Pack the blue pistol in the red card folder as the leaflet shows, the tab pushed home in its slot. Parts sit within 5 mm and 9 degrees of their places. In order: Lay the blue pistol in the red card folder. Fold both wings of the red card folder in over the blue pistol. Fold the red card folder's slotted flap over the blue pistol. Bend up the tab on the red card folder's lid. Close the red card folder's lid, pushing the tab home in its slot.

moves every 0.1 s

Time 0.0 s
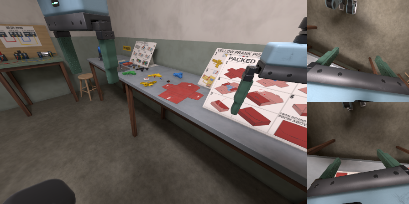C532 R560536293500600500413500550110e604516241 L471520311500600500413500549110e400483284

hold
R500497500 L500497499
R500489499e498489498 L499490499e500489495
R499480499e497480497 L499481499e500479493
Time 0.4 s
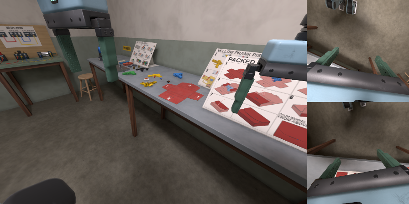C533 R560535293500600500413500550110e603517241 L471519311500600500413500549110e401483283

R499474499501500500500e496475497 L500474499e501474493
R500474500e496477497 L500474500e502476495
R501478501e496479498 L500478501500500500500e502478496
R500482501e497481498 L501481501e501479497
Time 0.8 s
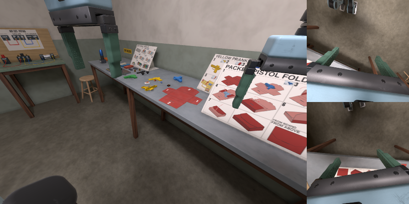C532 R562534296500600501413500550110e603516242 L473518313501600500413500549110e403482283

R500488501e499484498 L501487501e500481499
Re500491499 Le500489501
R501501501499500500500
L500501501
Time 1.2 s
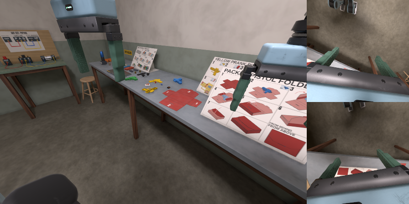C532 R562537297500600500413500550110e603516243 L473521315500600500413500549110e403482284

R500499500
hold
hold
B500501499
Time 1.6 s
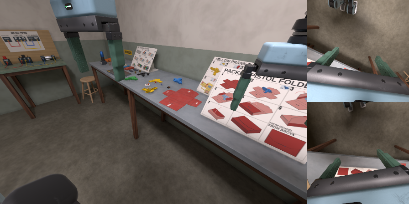C532 R562536297500600500413500550110e603516243 L473521315500600500413500549110e403482284

B501503498
B503505497
B504507495
B504510493
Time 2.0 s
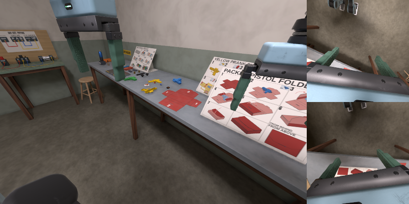C532 R562536297500600500413500550110e603516243 L473521315500600500413500549110e403482284

B505512492
B506513491
B507515490
B508517489
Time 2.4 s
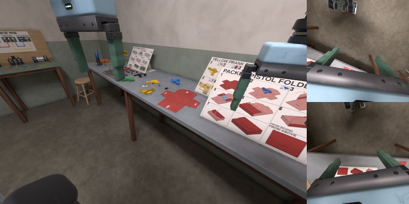C532 R562536297500600500413500550110e603516242 L473521315500600500413500549110e403482283

B509519487
B510521486
B511522485
B512524483
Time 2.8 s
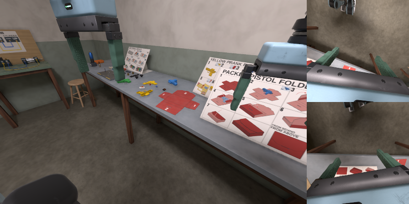C532 R562536297500600500413500550110e604516242 L473521315500600500413500549110e404482283

R500500500 B513525482
B513527481
B514529481
B514530479
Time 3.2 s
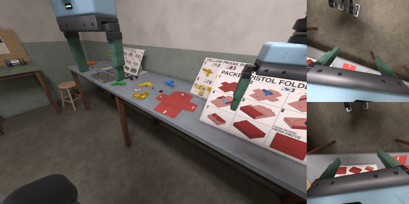C532 R562536297500600500413500550110e604516242 L473521315500600500413500549110e404482282

B515531478
B516533478
B517534477
B517535476
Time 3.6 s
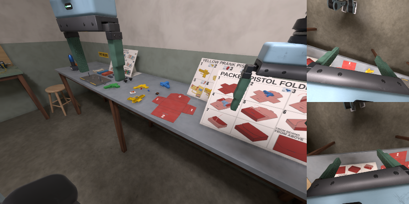C532 R562536297500600500413500550110e604516242 L473521315500600500413500549110e404482282

B518536475
B518537475
B518537474
B519538473
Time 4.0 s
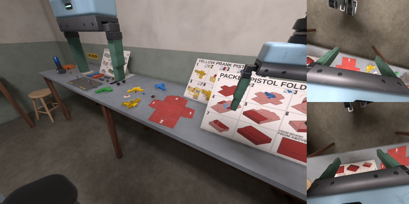C532 R562536297500600500413500550110e604516242 L473521315500600500413500549110e404482282

B520539473
B520540473
B520541472
B520541472
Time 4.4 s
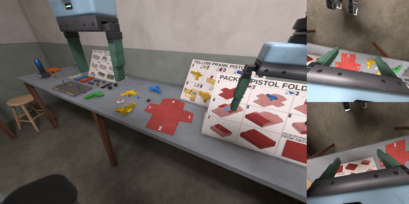C532 R562536297500600500413500550110e604516242 L473521315500600500413500549110e404482281

B520541472
B520540472
B520541472
B520541472
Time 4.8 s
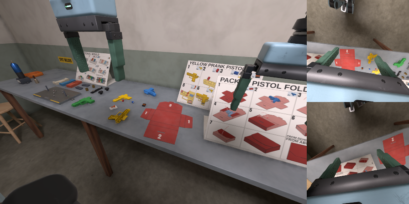C532 R562536297500600500413500550110e603516243 L473521315500600500413500549110e403482284

B520540472
B520540472
B519540473
B519540473
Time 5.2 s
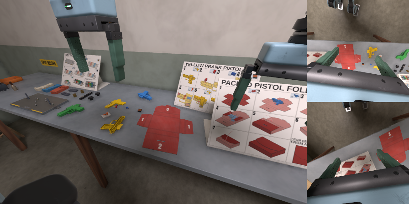C532 R562536297500600500413500550110e604516242 L473521315500600500413500549110e404482282

B519539473
B519538473
B519537474
B518536475
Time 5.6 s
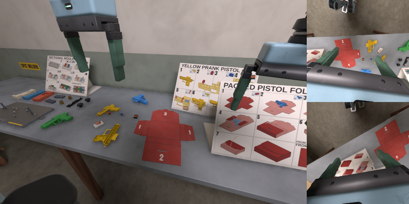C532 R562536297500600500413500550110e604516242 L473521315500600500413500549110e404482282

B517535476
B517534477
B516533477
B516532478
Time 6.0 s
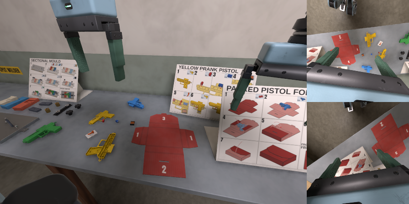C532 R562536297500600500413500550110e603516243 L473521315500600500413500549110e403482284

B515531478
B514530480
B513528481
B513527482
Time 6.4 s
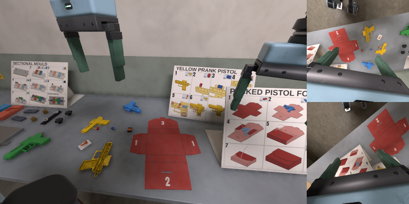C532 R562536297500600500413500550110e604516242 L473521315501600500413500549110e404482282

B512525483
B511523484
B510521485
B510520486
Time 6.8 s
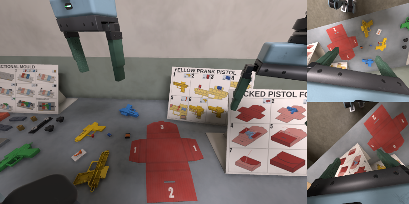C532 R562536297500600500413500550110e604516242 L473521315500600500413500549110e404482283

B509518488
B508516489
B506514490
B505512491
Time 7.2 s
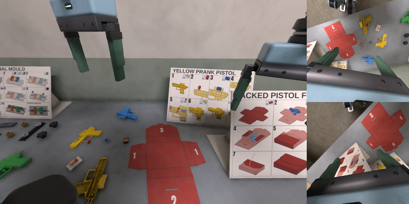C532 R562536297500600500413500550110e604516242 L473521315500600500413500549110e404482283

B505511493
B504509495
B503506496
B502504497
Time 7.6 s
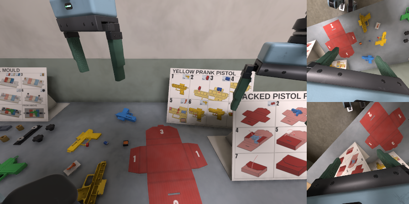C532 R562536297500600500413500550110e603516242 L473521315501600500413500549110e404482284

hold
hold
R499501500500500500460 L500501501500499500460
R498505502500499500460 L500506505500495500460e499504506
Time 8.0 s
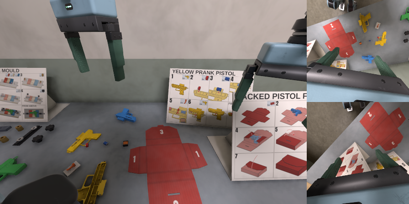C532 R562537297500600500413500549096e603516243 L473521315500600500412500548100e403482284

R496510504500497500460e499500500 L500513511500489500460e498509513
R493516506500496500460e499497499 L500522517500482500472e497514519
R491519507500495500460e498496499 L500528522500476500500e499513518
R490523508500494500460e497495500 L500531525500473500500e500512517
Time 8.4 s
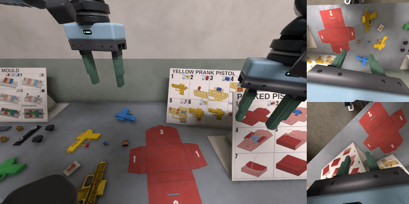C532 R560543299501600500411501545046e603516243 L473529322500600500403500525065e403486291

R488526509500493500460e495495502 L500532526500471500500e501512517
R486530511500492500469e495503507 L500533527500471500500e503510514
R485534513500491501500e494513512 L500534527500471500500e505507512
R484538514500490501500 L500534527500470500500e504512516
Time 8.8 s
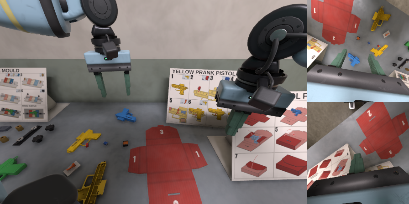C532 R553558305500600499405500532000e600517246 L473545334500600500403500477065e405491298

R484538514501490500500 L500533527500471500500e505513517
R482539514501489500500 L500534527501471500500
R482538514501489500500 L500533527501471500500
R483538514500490500500 L500534528501471500500e508514517
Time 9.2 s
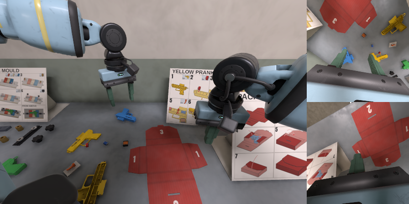C532 R546572310500600500402500518000e596526252 L473558345500600500419500442065e408494304

R484538514500490500500 L500537530500471500500e509518520
R484537514500490501500 L499542533500472500500
R485534512501491500500 L499544536501475500500e515520521
R486530510501492500500 L500544536501480500500e514526523
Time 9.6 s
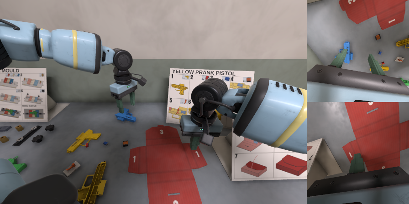C532 R539590316500600500400500502000e590535258 L473578361500600500452499412065e413502313

R488526510500493500500 L500542534500486500500e515526521
R490522508500495500500e490518507 L500536529500492500500
R492518506501496501500e492514506 L500529523501497500500
R494513505501496500500e494509504 L501519516e505517509
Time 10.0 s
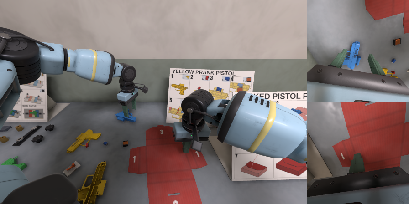C532 R535599319500600500400500495000e585541261 L473592372499600499462499408065e420512321

R496509503500497500500 L500512510501500499500e500515507
R497505502 L499507506e499508503
R499502501 L500502503e500502501
R500501500 Le501501501
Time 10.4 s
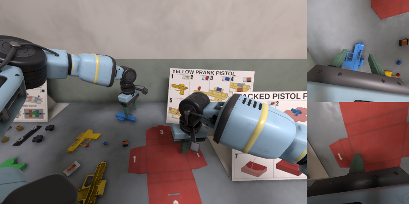C532 R534601320500600500400500493000e584543262 L473595374500600500462500408065e420516323

hold
L500500500
hold
hold
R500507500500499500500 L499507500500499500495
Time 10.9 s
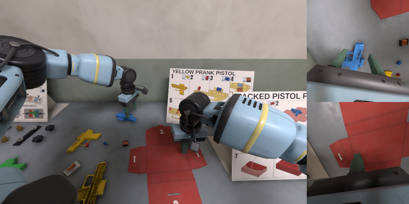C532 R534601320500600500400500492000e584543262 L473595374501600500462500408065e420516323

R500515500 L498515499
R499517500 L497521499
R499514500 L498522499500499500500
R500511500 L499519499
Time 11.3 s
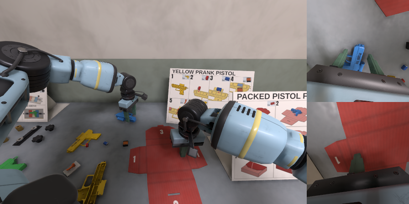C532 R534607320500600500400500492000e584546263 L472604374500600500463500407060e420519324

R499509500 L499515500500500500460
R493509497 L500508501
R485510494
R477510491
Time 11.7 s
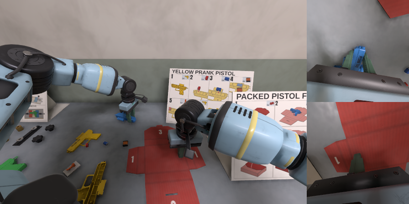C532 R531607320501600501400501492000e582546263 L472606374500600500463500407028e421521325

R474510490
R475510491
R479509492
R487505494 L500500501500500500490
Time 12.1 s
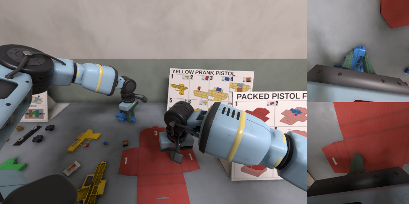C532 R523607317501600501400501492000e578546265 L472606374500600500463500407028e421521325

R495500498
R499493499
R500486500
R501484500
